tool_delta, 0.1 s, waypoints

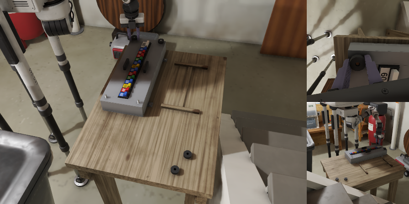R -123 777 1134, 1 100 0, 100 -1 3, 29. Base. Camera 856, -3 74 67, 100 4 0

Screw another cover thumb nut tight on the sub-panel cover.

R500499500500500556494 B500500500
